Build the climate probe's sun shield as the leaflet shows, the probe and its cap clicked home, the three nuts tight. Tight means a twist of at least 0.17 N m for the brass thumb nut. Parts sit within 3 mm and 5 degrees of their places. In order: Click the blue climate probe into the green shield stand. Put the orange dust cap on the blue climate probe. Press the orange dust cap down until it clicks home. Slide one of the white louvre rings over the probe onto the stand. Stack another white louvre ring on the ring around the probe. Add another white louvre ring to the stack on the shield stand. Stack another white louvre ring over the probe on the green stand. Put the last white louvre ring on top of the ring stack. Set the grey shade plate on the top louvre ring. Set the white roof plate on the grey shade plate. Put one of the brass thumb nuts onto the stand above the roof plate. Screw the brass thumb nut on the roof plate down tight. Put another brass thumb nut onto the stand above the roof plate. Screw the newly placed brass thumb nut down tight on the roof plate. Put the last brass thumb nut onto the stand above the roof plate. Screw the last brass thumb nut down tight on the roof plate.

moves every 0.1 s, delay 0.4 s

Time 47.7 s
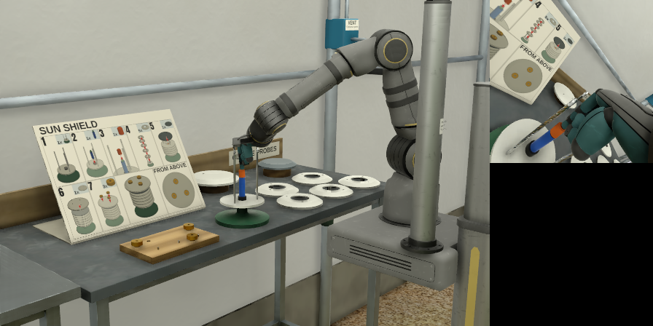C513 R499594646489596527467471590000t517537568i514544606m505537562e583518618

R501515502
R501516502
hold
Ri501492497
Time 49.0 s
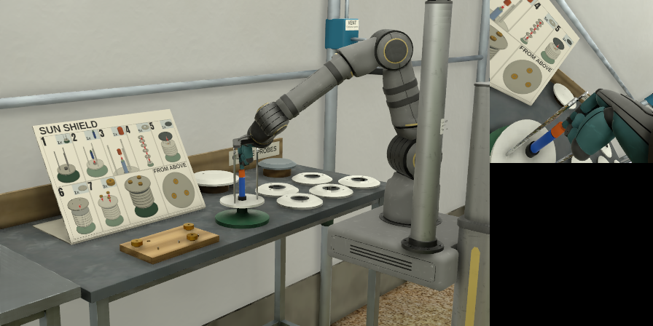C513 R499594646489595528468470590000t517537568i514543605m505537562e583518618

R501520501
hold
hold
hold
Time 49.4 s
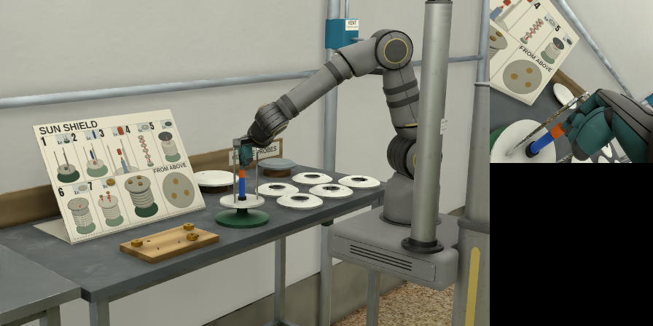C513 R499594647488595528468470590000t517537568i514541605m505537562e583518618

hold
R501518501
R501516501
R501515501
R501513501
R501511501
R501509501
R501508501
R501506500
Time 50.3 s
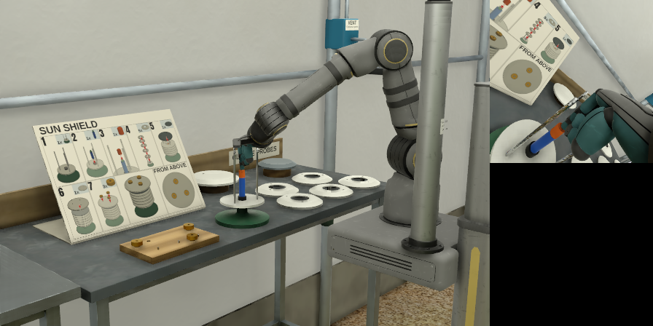C513 R499594647489595528468470590000t517537568i515540605m505537562e583518618

R500504500i501492496
R500503500
R500502501
R501500501i501497498
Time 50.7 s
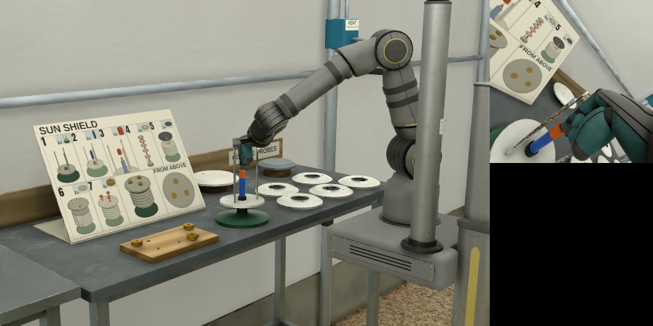C513 R499594647490596527467471590000t517537568i515539604m505537562e583518618

R500499501i500499500
R500498501i499502501
R500496501i499506503
R500495501i499506503
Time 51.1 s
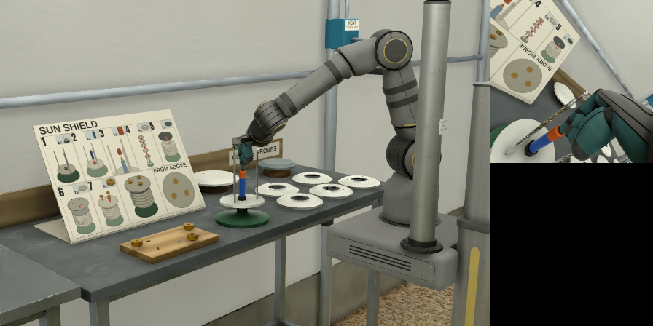C513 R499594647491596527467471590000t517537568i516532601m505537562e583518618

R500496501i499505502
R500498501
hold
hold
